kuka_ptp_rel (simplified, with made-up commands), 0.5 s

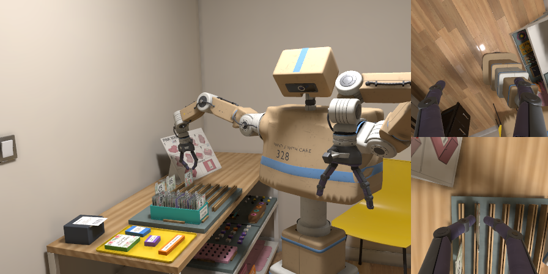R joints 7 111 -78 57 -43 47 -57, -12 -789 134, -19 -1 -98, -46 88 8, 14, tips 0 -16 146, 0 15 147. L joints 144 46 -109 129 -84 40 -101, 287 291 295, 0 0 -100, 0 -100 0, 126, tips 0 75 146, 0 -74 147. Torso joints 480. Base. Camera 1202 824 659, -63 -76 -18, -77 64 -5

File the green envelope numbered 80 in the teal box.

R: PTP_REL {A1 0.16, A2 -0.16, A3 -0.08, A4 0.12, A5 0.09, A6 -0.26, A7 0.14}
R: GRIP(14.1)
L: PTP_REL {A1 0.01, A2 -0.05, A3 0.03, A4 0.02, A5 0.02, A6 0.02, A7 0.07}
